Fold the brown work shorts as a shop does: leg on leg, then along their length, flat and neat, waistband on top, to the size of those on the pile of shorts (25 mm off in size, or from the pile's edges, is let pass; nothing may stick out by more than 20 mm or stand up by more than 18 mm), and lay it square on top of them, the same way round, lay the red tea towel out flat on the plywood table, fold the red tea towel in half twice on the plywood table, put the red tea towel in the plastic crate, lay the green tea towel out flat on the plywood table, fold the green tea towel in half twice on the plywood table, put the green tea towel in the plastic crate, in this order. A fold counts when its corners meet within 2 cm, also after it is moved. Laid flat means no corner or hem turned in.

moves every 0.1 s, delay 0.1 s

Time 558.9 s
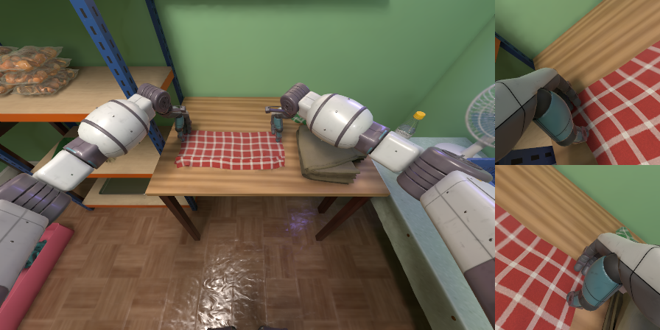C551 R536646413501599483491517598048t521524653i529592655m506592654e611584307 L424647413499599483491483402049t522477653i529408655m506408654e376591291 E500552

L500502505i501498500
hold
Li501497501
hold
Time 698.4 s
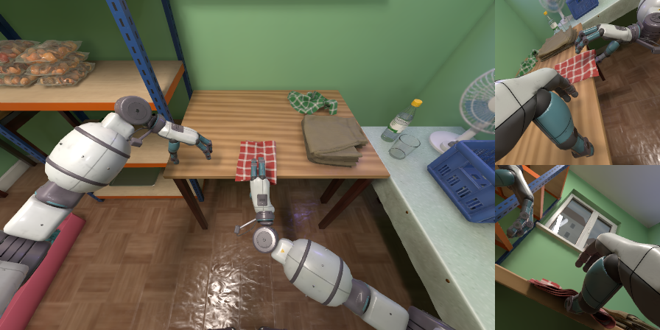C551 R509642353497531595498405531070t521513653i529603654m505603655e608642230 L447631362500600500403500474104t521504653i530380655m506380655e367607265 E500552

R496500500
R497500500
R498500500
hold
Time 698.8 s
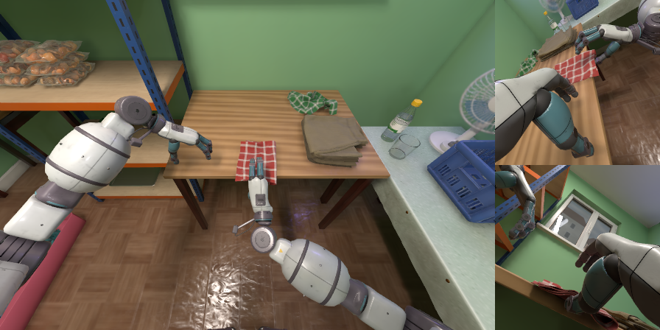C551 R508642353497531595498405531070t521513653i529603654m505603655e607642230 L447631362500600500403500474104t521504653i530380655m506380655e367607265 E500552

hold
hold
R501497501
R502494501
R502493502500499501500
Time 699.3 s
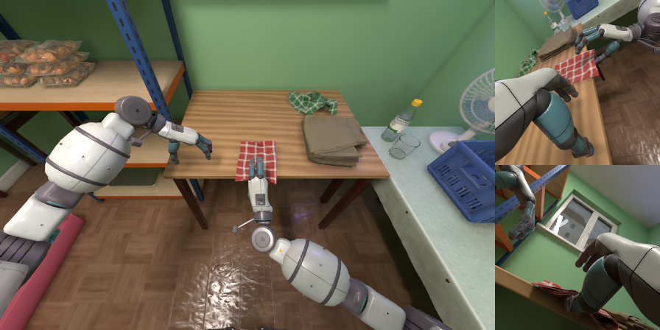C551 R507642353497531595498405531070t521513653i529603654m505603655e606642230 L447631362500600500403500474104t521504653i530380655m506380655e367607265 E500552

R502494503
R502495504
R501495505
R501497503
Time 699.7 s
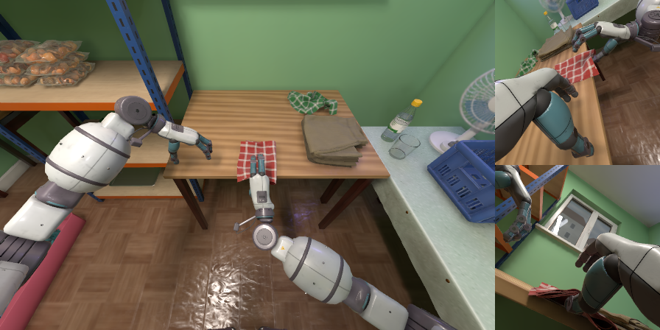C551 R508639354496531595499405531070t521513653i529603654m505603655e608642231 L447631362500600500403500474104t521504653i530380655m506380655e367607265 E500552

hold
hold
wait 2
R500502500t500505500i500497500m500497500
R500504499t500507500i500495500m500495500
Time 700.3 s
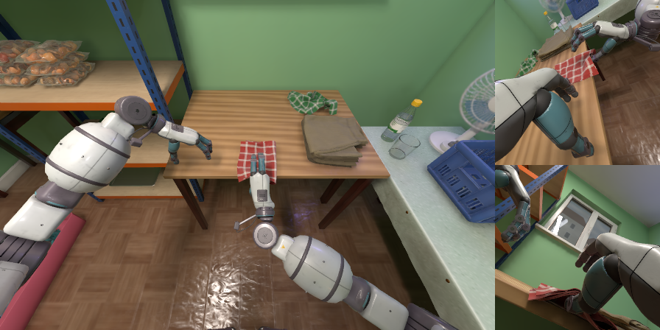C551 R509638355496531595499405531070t521513653i529603654m505603655e608642232 L447631362500600500403500474104t521504653i530380655m506380655e367607265 E500552

R500504499i500495500m500495500
R499503499t500504500i500495500m500495500
R500503499t500503500i500495500m500495500
R500504499t500503500i500495500m500495500
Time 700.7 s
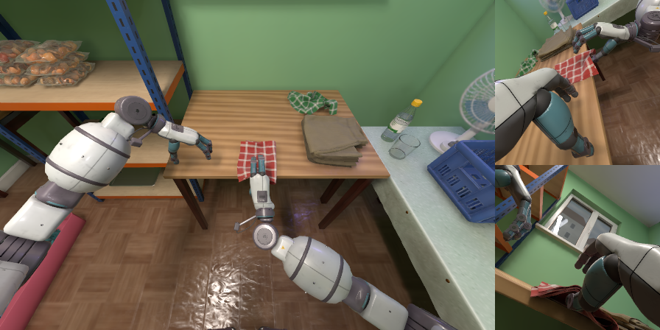C551 R508640354496531595499405531058t521519653i529598654m506598655e607642231 L447631362500600500403500474104t521504653i530380655m506380655e367607265 E500552

R500503499t500503500i500495500m500495500
R500503499t500504500i500495500m500495500
R500503499t500504500i500495500m500495500
R500504499t500504500i500495500m500495500
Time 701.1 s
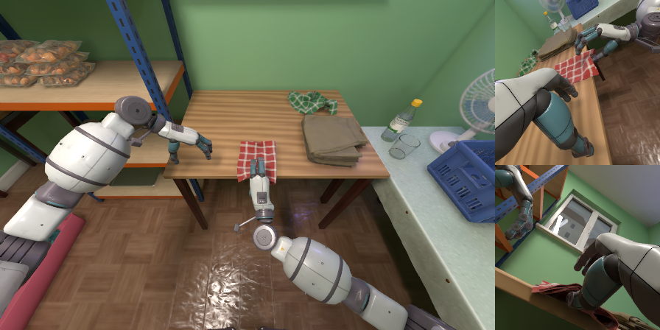C551 R508641354496531595499405531048t521523653i529591654m506591655e607642231 L447631362500600500403500474104t521504653i530380655m506380655e367607265 E500552

R500503499t500504500i500495500m500495500
R500503499t500504500i500495500m500495500
R500503499t500505500i500495500m500495500
R500503499t500505500i500495500m500495500
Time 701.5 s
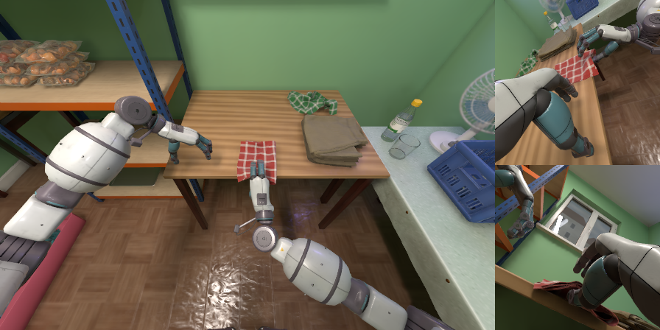C551 R508642354496531595499405531037t521527653i529585655m506585655e607642230 L447631362500600500403500474104t521504653i530380655m506380655e367607265 E500552

R500503499t500505500i501495500m500495500e502499502
R500503499t500505500i501495500m500495500
R500503499t500505500i500495500m500495500
R500503499t500505500i500495500m500495500
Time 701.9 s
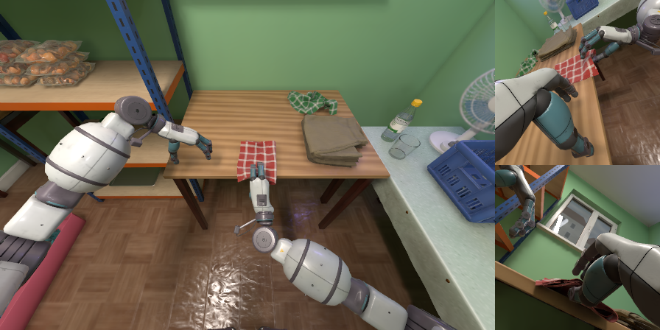C551 R508644353496531595499405531025t522533653i530579655m506578655e608642231 L447631361500600500403500474104t521504653i530380655m506380655e367607265 E500552

R500503499t500505500i500495500m500495500
R500503499t500505500i500495500m500494500
R500503499t500506500i500495500m500494500
R500503499t500506500i500495500m500494500
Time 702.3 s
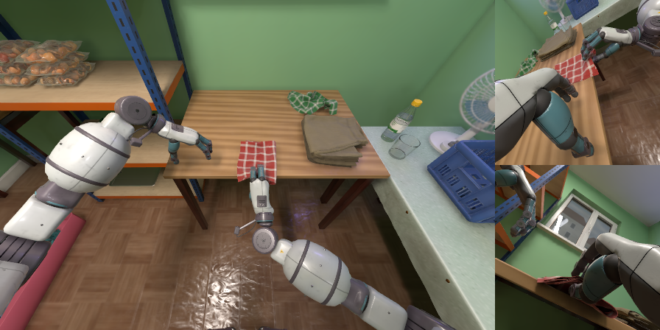C551 R508645353496531595499405531012t522539654i530572655m506572655e608642231 L447631361500600500403500474104t521504653i530380655m506380655e367607265 E500552

Rt500506500i500494500m500494500
Rt500506500i500494500m500494500
Rt500507499i500493499m500494499
Rt500510497i499493498m500496498
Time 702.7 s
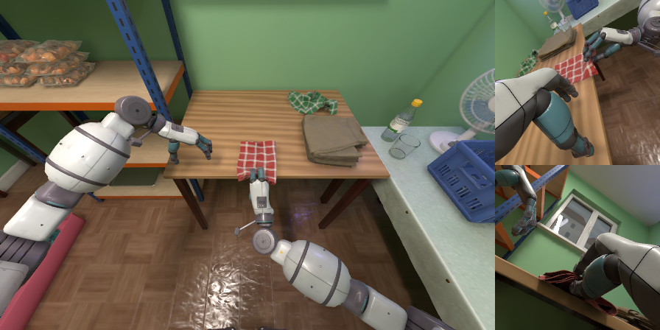C551 R508646352496531595499405531003t522543654i530567656m506565656e608642230 L447631361500600500403500474104t521504653i530380655m506380655e367607265 E500552

Rt502525492i499484494m501491496
Rt504538484i498476489m502487493
Rt505542481i498474487m502485492
hold
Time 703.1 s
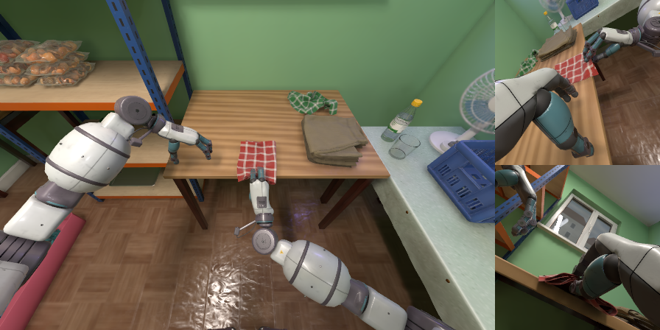C551 R508646352496531595499405531001t522543655i531564655m506565656e608642230 L447631361500600500403500474104t521504653i530380655m506380655e367607265 E500552

Ri497476488
hold
hold
Ri499475488
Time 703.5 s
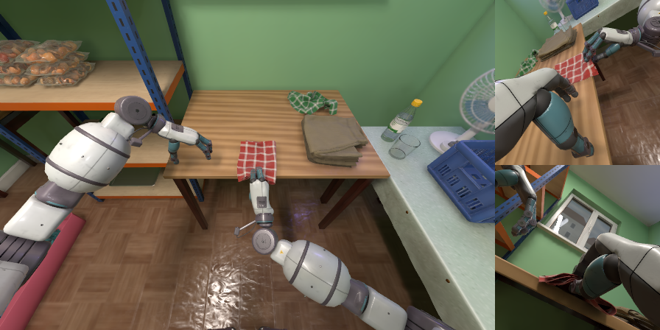C551 R508646352496531595499405531001t522544654i529564655m509566656e608642230 L447631361500600500403500474104t521504653i530380655m506380655e367607265 E500552

hold
hold
hold
hold
Rt509540482
Rt514540482
hold
hold
hold
hold
hold
hold
hold
Rt514539482
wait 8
Rt499518495i499491497m497494497
Rt501531488i499482492m497490494
Rt503542482i498475488m498486492
Rt503542481
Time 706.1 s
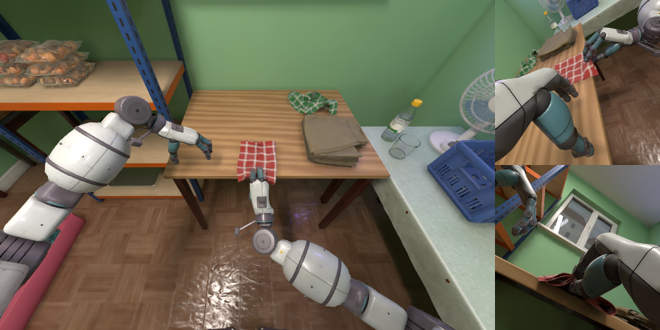C551 R508646352496531595499405531001t523543655i532564655m507565656e608642230 L447631361500600500403500474104t521504653i530380655m506380655e367607265 E500552

hold
Ri497475488
hold
hold
R501494501497500499500 L499496498500498500500t500497500i500502500m500501500
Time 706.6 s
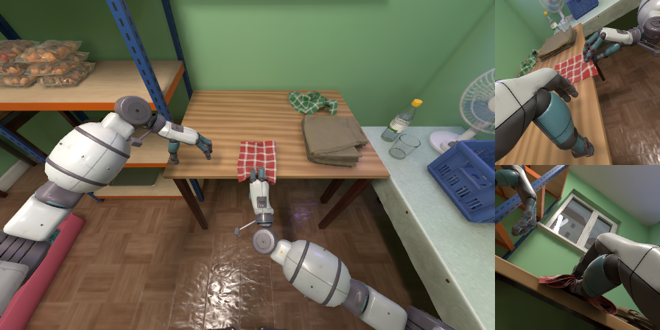C551 R508646352496531595499405531000t522544654i530564655m504565655e608642230 L447631361500600500403500474104t521504653i530380655m506380655e367607265 E500552

R501487501494499499500 L497492496500497500500t500494500i500505500m500505500
R502479502491498500500 L494487494500495500500t500491500i500508500m500508500
R502475502489498500500 L493484493500494500500t500490500i500510500m500510500
R502471503488498499500e509494506 L492482491500494500500t500489500i500510500m500510500
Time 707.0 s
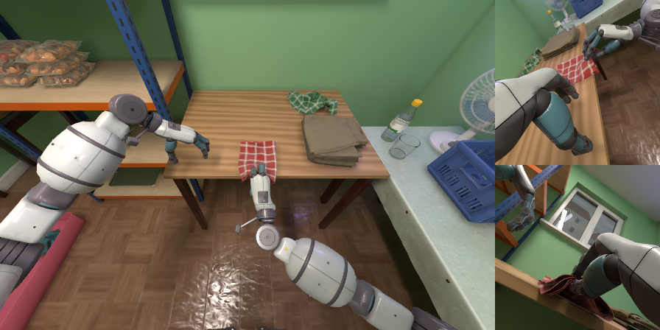C551 R509640353494539592498408539000t522544654i530564655m504565655e609641230 L445628360500600500405500469089t521496653i530387655m506386655e366606264 E500552

R502470504488498499500e510493512 L490482491500494500500t500489500i500510500m500511500
R502470505488497499500e512490518 L490483490500493500500t500489500i500511500m500511500
R502470505488496498500 L489483490500492500500t500489500i500511500m500511500
R502469506488495498500 L488481488500492500500t500491500i500511500m500511500
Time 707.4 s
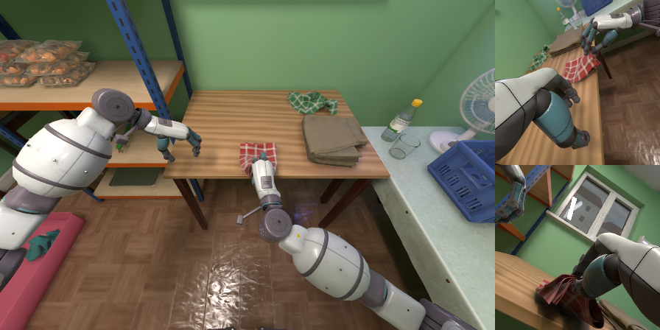C551 R510629354492555583495416554000t522544654i530564655m504565655e613638234 L441620356500600500408500460062t521483653i530401655m506400655e361603260 E500552

R503470507488495498500 L487482487499492500500t500491500i500505500m500505500
R503470508488495498500e515480535 L486482487499492500500t500499500i500505500m500505500
R504470509488495498500e515477538 L486482487500492500500t500498500i500504500m500504500
R503469509488495498500e513475540 L486481486500492500500t500501500i500501500m500501500
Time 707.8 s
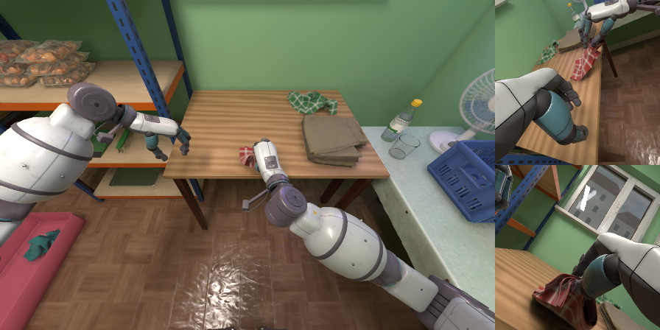C551 R511617357489568573488426567000t522544654i530564655m504565655e618632246 L436613351500600500413500450045t521475653i530409655m506409655e355599254 E500552

R503469509488495498500e511474540 L486482486500492500500t501491499i500505499m500503499
R502469510489495498500e509472540 L487482486500492500500t500499500i500501500m500501500
R502469510489496498500e507472539 L488482487500492500500t500499500i500501500
R502468511491496499500 L489481487501492499500
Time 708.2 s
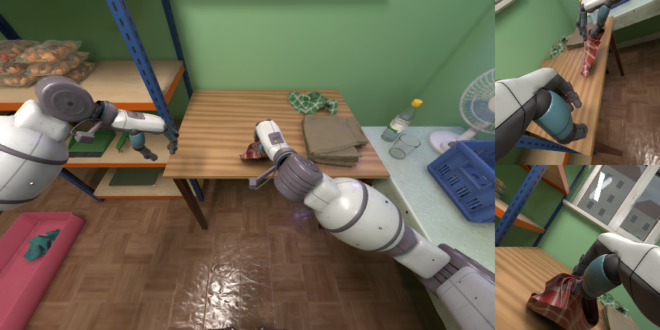C551 R512605360487578561481438576000t522544654i530564655m504565655e623621262 L430605345500600500420500440039t522471653i530413654m506412654e349593247 E500552

R502467511493496499500 L490482486501492498500i500499500
R501468511495496499500 L490482486502492498500
R500466512496497499500 L490481486502492498500
R500467513495497498500e499475530 L490482487502492498500
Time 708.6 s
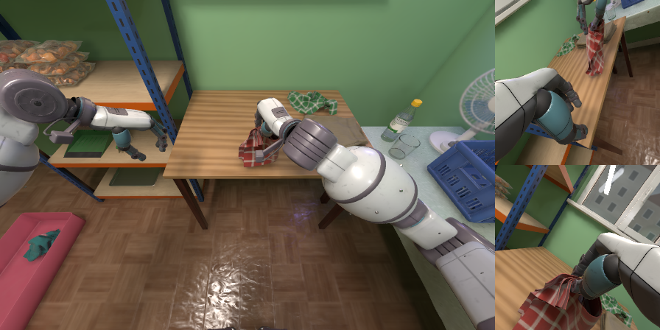C551 R512593365485584552476446580000t522544654i530564655m504565655e624612275 L426598340502600503427503431040t522472653i530412654m506412655e344588240 E500552

R500467514495496498500e499473530 L491483487502492497500e491490480
R500466514495496499500e498473528 L492484489502492497500e493493481
R499467513496497499500e495476526 L493485490502492498500e495495484
R499466513497498499500 L493484492502492498500
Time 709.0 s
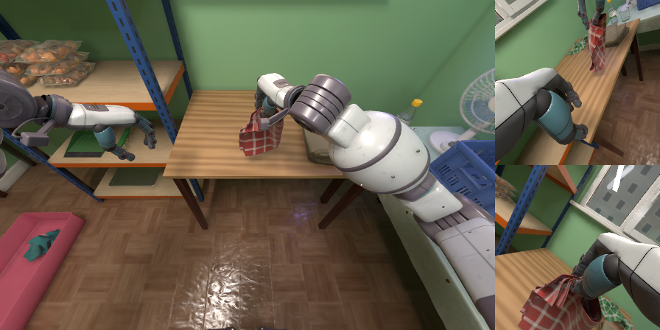C551 R512579370484588546471452583000t522544654i530564655m504565655e623602286 L423591335505600506436508424040t522472653i530412654m506412655e340583231 E500552

R499468512 L494487493502493498500
R498468513 L495487494503494498500
R498468512 L495488494503494498500
R498471511 L496489495503494498500
